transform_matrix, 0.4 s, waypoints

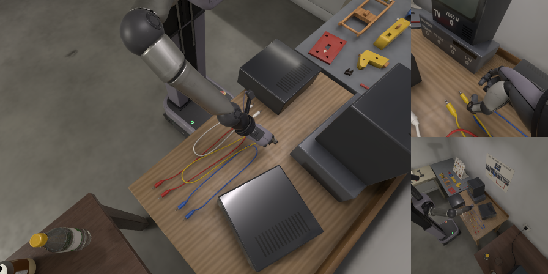R 531 -219 852, 0 44 -90, 100 2 1, 15, tips 14 19 91, 15 57 92, 5 36 62, -9 33 56. Base. Camera 602 -579 1560, -28 29 -92, 74 67 -2
matrix: -0.019 1.000 0.002 0.531 0.897 0.017 0.443 -0.219 0.443 0.010 -0.897 0.852; gripper: 0.015; thumb: 0.014 0.019 0.091; index: 0.015 0.057 0.092; middle: 0.005 0.036 0.062; ring: -0.009 0.033 0.056
base: 0.000 0.000 0.000

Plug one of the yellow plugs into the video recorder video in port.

matrix: -0.032 0.999 0.000 0.532 0.857 0.027 0.514 -0.251 0.514 0.017 -0.858 0.837; gripper: 0.012; thumb: 0.014 0.022 0.090; index: 0.014 0.057 0.092; middle: 0.005 0.037 0.063; ring: -0.009 0.034 0.056
